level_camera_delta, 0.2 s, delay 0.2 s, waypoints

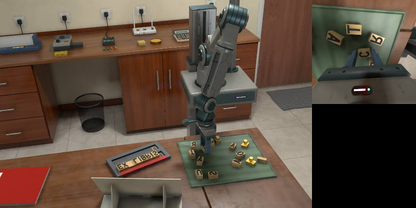R 172 899 1199, 1 100 0, -27 0 96, 44. Base. Camera 928, -3 49 87, 100 5 0

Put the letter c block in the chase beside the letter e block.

R500500500500500500483 B499500500
